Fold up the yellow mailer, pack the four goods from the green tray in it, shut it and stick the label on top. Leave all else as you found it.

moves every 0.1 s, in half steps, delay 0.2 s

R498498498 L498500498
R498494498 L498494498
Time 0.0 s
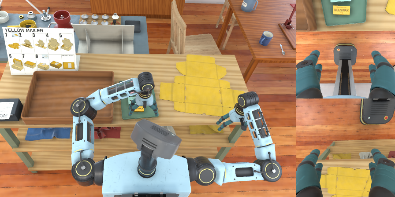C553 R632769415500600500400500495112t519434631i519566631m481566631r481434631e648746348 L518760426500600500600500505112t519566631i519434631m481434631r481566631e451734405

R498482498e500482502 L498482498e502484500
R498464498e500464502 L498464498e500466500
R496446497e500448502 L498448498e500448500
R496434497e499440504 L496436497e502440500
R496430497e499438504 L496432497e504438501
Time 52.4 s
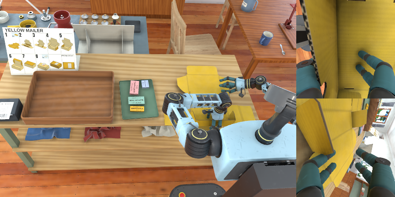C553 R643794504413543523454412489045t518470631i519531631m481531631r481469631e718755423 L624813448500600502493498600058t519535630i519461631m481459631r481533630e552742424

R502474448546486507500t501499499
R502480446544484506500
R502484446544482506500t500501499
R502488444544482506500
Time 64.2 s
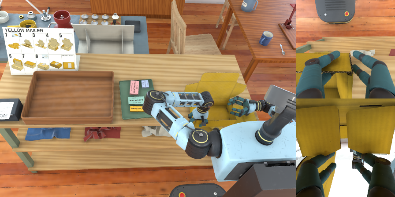C553 R649791463400504494506498400046t518469630i519531631m481531631r481469631e727771396 L597806441499600500400499495025t519522630i519481629m481478630r481520630e529728416

Rt501498501 L490508499501500496500t500496499i500505499m500507499r500495499
L488506498501500494500t500496499i500505499m500509498r500494499
L488508500t500496499i500505498m500511497r500494498
Rt501499500 L486508500t500496499i500505498m500513497r500493498
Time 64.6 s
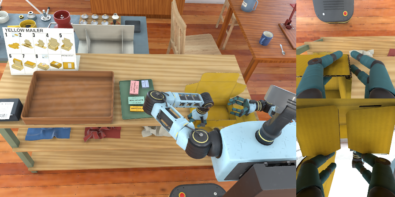C553 R649791463400504494506498400046t518468631i519531631m481531631r481469631e727771396 L596807441499600501400499496015t519518629i519486629m481478630r481516629e529729416

Rt501499500 Li500505498m500515496r500493497
L488510498t500497499i500505498m500517495r500493497
Lt500497499i500504498m500518495r500492497
L490512499t500497499i500504498m500520494r500491497
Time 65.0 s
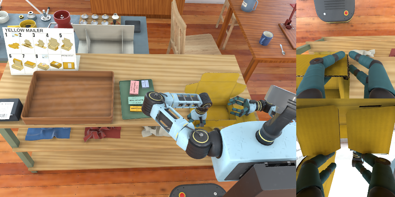C553 R649791463400504494506498400046t519469631i519531631m481531631r481469631e727771396 L596807441501600501400501496006t519514628i519492627m481477630r481513628e527729414

Lt500497499i500504498m500521493r500490496
L492514499i500504499m500522493r500490496
Rt500499500 Lt500498499i500504498m500523492r500488495
L490514499t500497499i500504498m500524492r500487494
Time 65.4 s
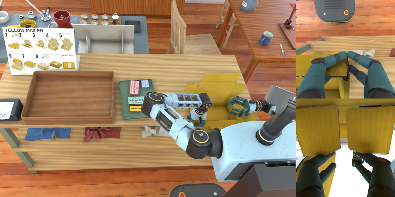C553 R649791463400504494506498400046t519469631i519531631m481531631r481469631e727771396 L596808441501600502400501496000t519510627i519497625m481478630r481513628e527729414

L490516499t500496499i500505498m500525492r500486494
Lt500496498i500506497m500526491r500485493
Ri500502499 L490518499t500496498i500507497m500527490r500484493
Lt500495498i500508496m500528489r500483492
Lt500494497i500509495m500529488r500482491
Ri500503500 Lm500530487r500481490
Rt501500500 Lt500493497i500510494m500531487r500480490
